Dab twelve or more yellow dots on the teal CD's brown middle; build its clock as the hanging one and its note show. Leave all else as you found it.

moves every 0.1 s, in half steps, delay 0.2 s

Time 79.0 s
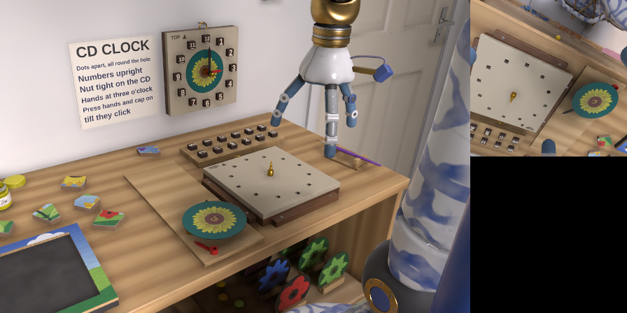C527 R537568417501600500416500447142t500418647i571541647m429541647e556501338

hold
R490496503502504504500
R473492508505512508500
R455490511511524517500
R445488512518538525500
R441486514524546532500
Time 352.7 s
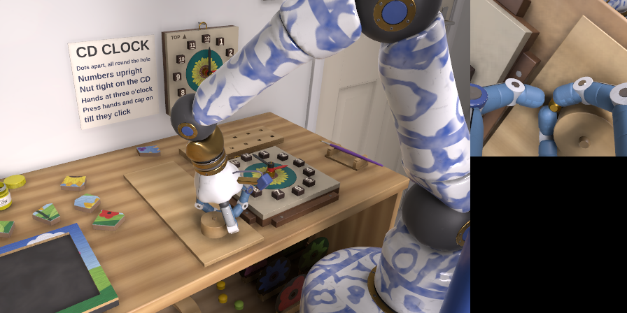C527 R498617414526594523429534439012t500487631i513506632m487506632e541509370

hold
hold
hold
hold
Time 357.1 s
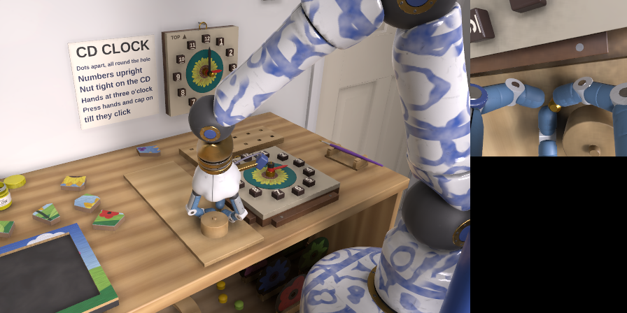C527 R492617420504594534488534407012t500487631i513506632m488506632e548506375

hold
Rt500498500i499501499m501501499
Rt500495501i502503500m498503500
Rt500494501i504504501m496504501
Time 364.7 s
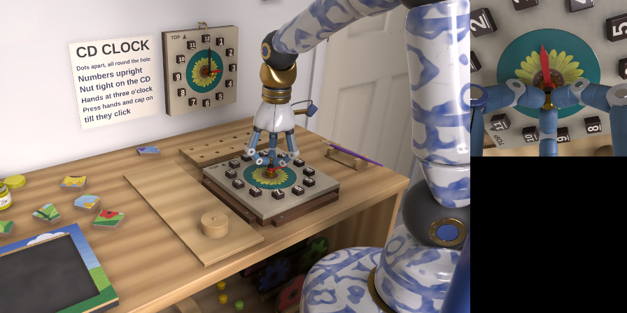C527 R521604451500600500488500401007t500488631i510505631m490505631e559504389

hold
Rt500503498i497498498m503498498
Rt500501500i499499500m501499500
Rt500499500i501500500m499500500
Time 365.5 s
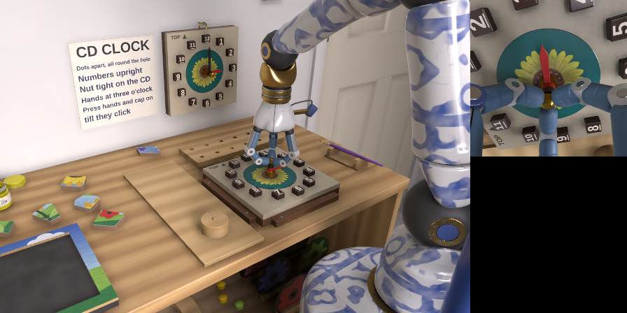C527 R520604451500600500488500401010t500486632i511506632m489506632e559504389

hold
R500496500i501501501m498501501
R500486500t500499501i501501501
R500478500i501501501m499501501
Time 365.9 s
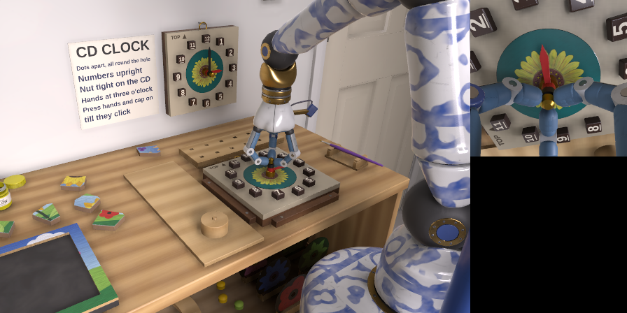C527 R520604451500600500488500401014t500484632i513507631m487507631e559504389

R500482500i501501501
hold
hold
Rt500501500i499500500m501500500
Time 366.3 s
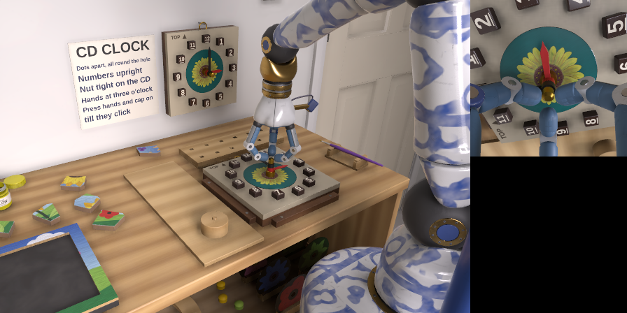C527 R520601450500600500488500401016t500484633i514507632m486508632e561503389

Rt500505500i495498500m504498500
R500500502
Rt500505500i495498500m504497500
Rt500501499i498499499m502499499
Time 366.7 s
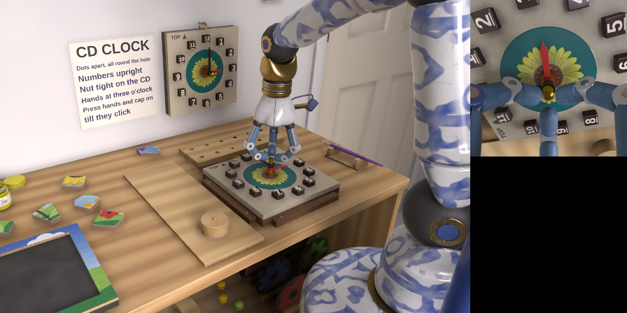C527 R520601450500600500488500401015t500485633i513508633m487508633e561503389

Rt500507495i490494492m510494492
Rt500500499i499499500m501500500
Rt500505497i493495495m507496495
Rt500504498i494497496
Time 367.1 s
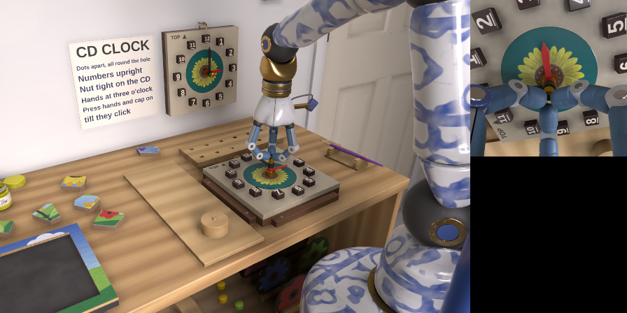C527 R520601451500600500488500401003t500490631i508505631m492505631e560503389

Rt500498502i502501502m498501502
Rt500499502
R500502500m498501503
R500504500
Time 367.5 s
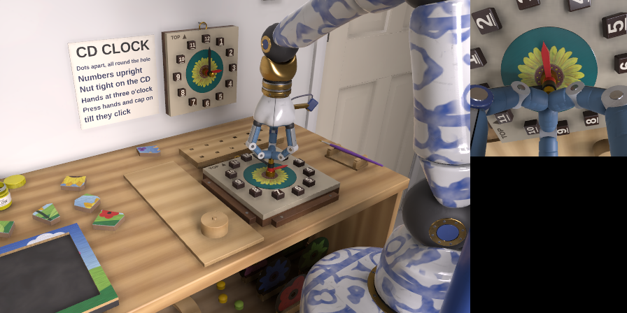C527 R520601451500600500488500401000t500492631i506503631m493503630e560503389

R500506500
R500508500
R500512500
R500516500m501500500
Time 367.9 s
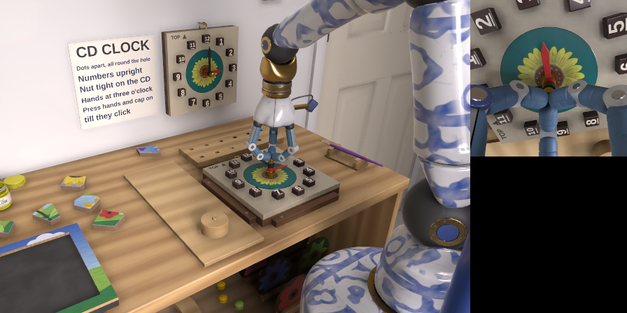C527 R520601451500600500488500401003t500490632i508504632m491505633e560503389

R500518500
R500522500t500501500i500500501m502499499
R502526500t500503499i497499499m505497497
R502528500
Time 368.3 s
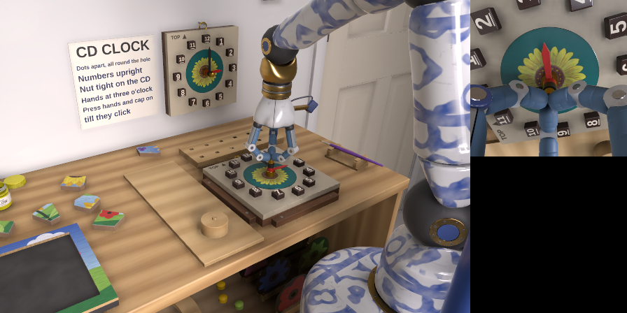C527 R520602451500600500488500401003t500490632i507504630m491505632e560503389

R500530498t500502500
R500534498
R500536498
R500500500
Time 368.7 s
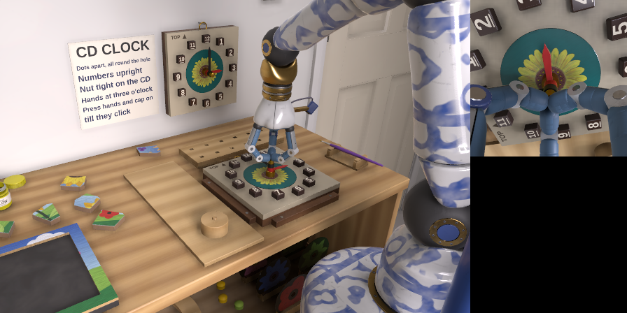C527 R520603451500600501488501401003t500491629i506504628m491506630e559503389

hold
R500504500500500500500m505497499
hold
hold
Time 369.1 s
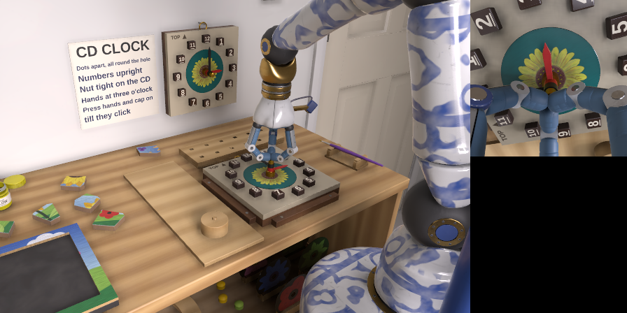C527 R520602451500600500488500401001t500491631i506504629m492505630e560504389

hold
R500500500
hold
Ri499499500
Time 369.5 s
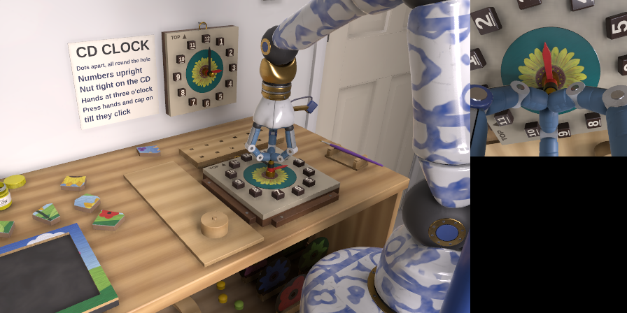C527 R520602451500600500488500401000t500491631i506504629m492505631e560503389

hold
R500500500
hold
hold
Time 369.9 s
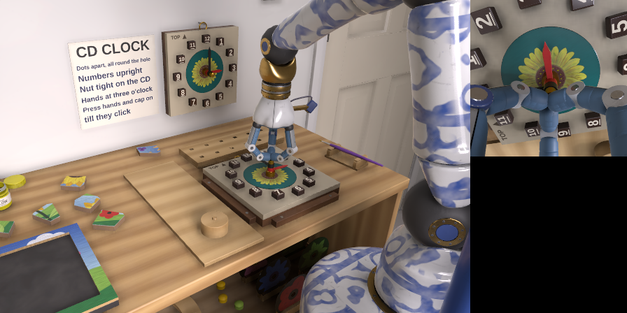C527 R520602451500600500488500401000t500491631i506504630m493504631e560503389

Rt500502499
hold
Rt500498500i501501500m500500499
Rt500492501i508505502m493504501
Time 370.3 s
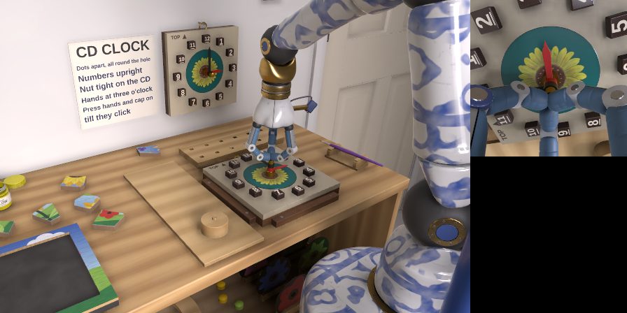C527 R520602451500600500488500401000t500491631i506503630m493504631e560503389

Rt500486502i513507502m488507501
Rt500488501i512507502
Ri509505502m492504501
Ri504502501
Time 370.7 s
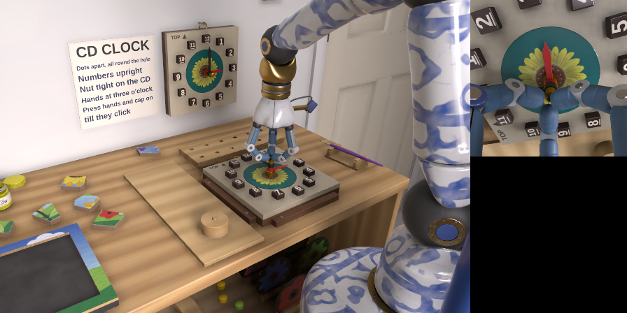C527 R520602451500600500488500401013t500484632i512507631m488507632e560503389

hold
hold
hold
R500498500
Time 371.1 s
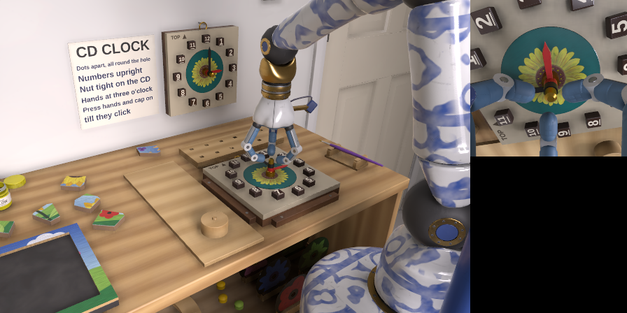C527 R520602451500600500488500401030t500477632i520511633m480511633e560503389

R502486500
R504468498
R512444503
R520430507
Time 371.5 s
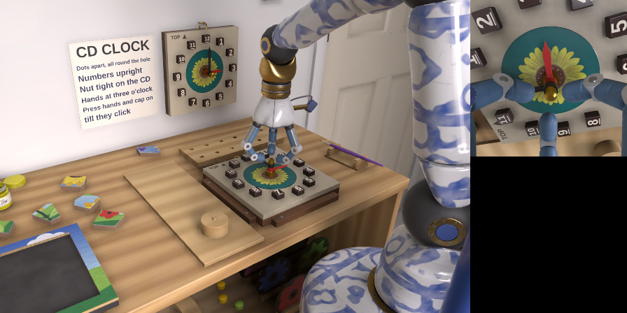C527 R520601451500600500488500401030t500477632i520511633m480511633e560503389

R518446507
R508478503
hold
hold
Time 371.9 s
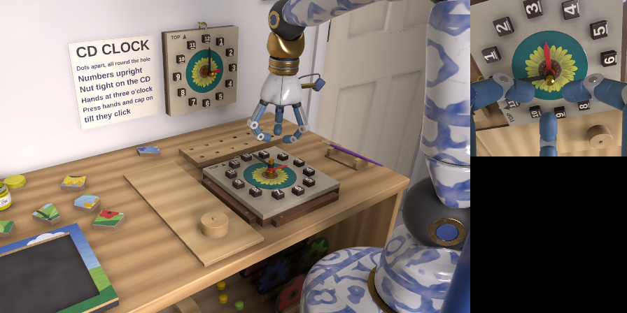C527 R523589452500600501487501401030t500477632i520511633m480511633e567502387

R529470514t500498500i502501500m498501500
R556442528t500493500i506504500m493504500
R566434531t500489504i511507505m489507505
R556444526t500487509i514509511m486509511
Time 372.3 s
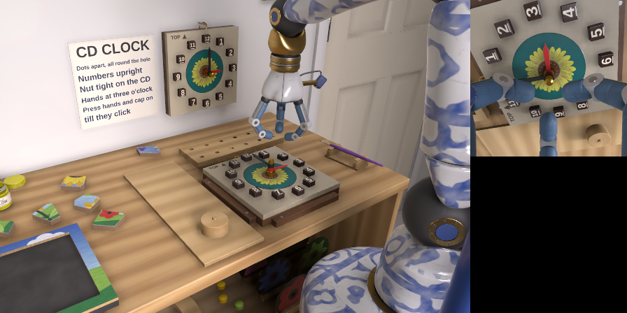C527 R525587453500600500488500401031t500477632i520511633m480511633e568502387

R545454519t500483513i516509513m484509513
R535464515t500482510i516509509m484509509
R520480507t500481505i515509504m485509504
Rt500482501i515509501m485509501
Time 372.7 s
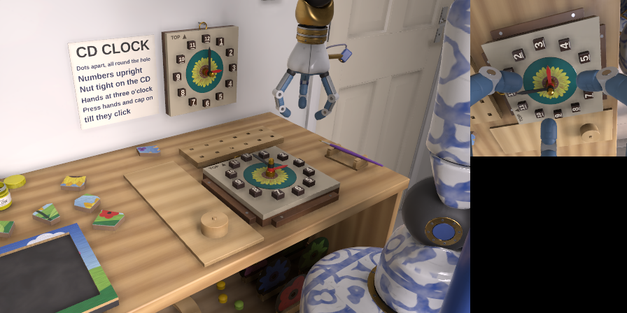C527 R538574458500600500487500401064t500461641i535520643m465521643e574501386

Rt500481500i516509500m484509500
Rt500481500i516509500m484509500
Rt500485501i516509500m484509500
Rt500487500i512507500m488507500
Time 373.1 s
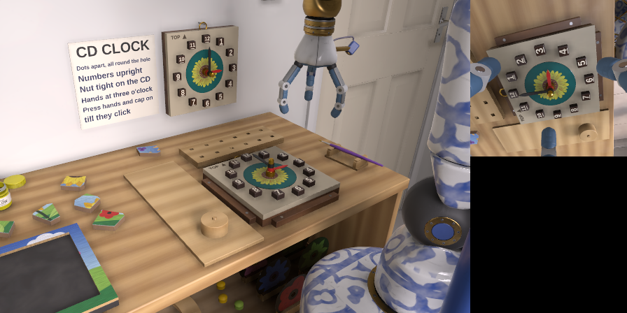C527 R540572459500600500487500401109t500438647i554531647m446531647e575501386

hold
hold
hold
hold
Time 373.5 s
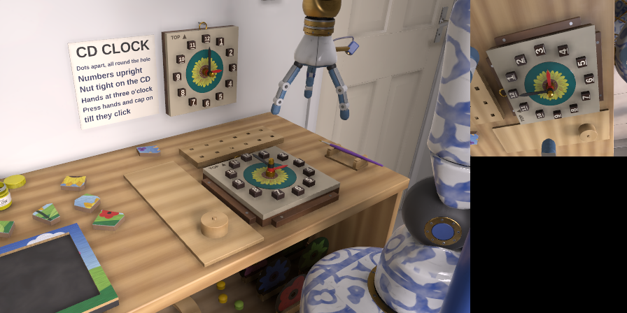C527 R540572459500600500487500401142t500419647i571541647m429541647e575501386

hold
hold
hold
hold
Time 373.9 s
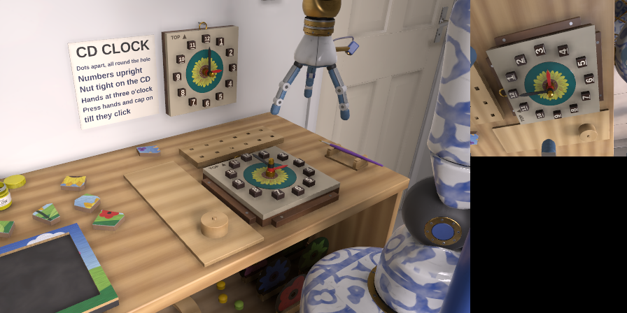C527 R540572459500600500487500401142t500418647i571541647m429541647e575501386

hold
hold
hold
hold
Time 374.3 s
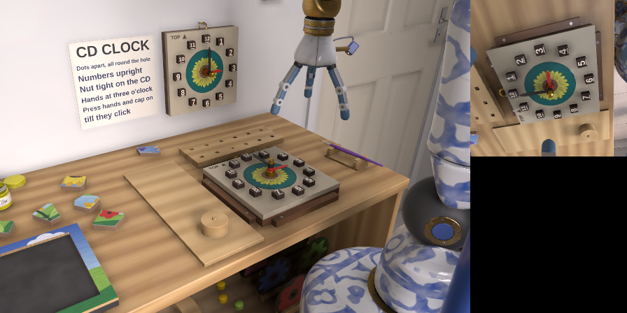C527 R540572459500600500487500401142t500418647i571541647m429541647e575501386

hold
hold
hold
hold
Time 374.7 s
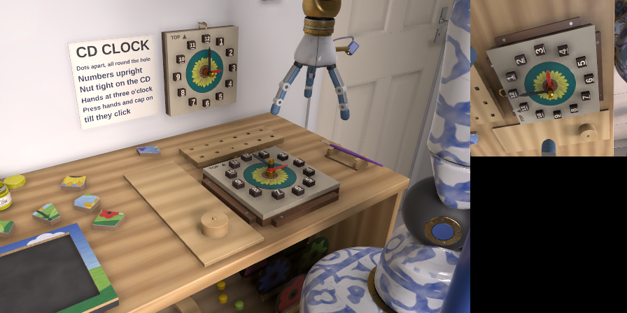C527 R540572459500600500487500401142t500418647i571541647m429541647e575501386

hold
hold
hold
hold
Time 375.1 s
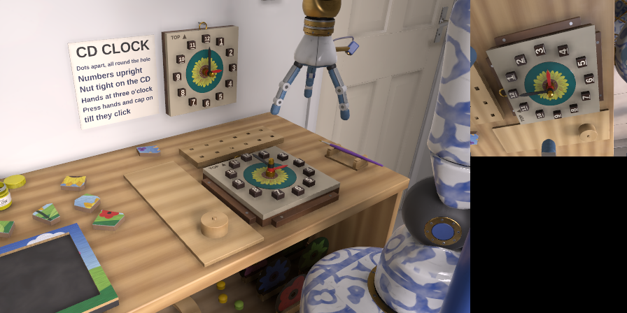C527 R540572459500600500487500401142t500418647i571541647m429541647e575501386

done
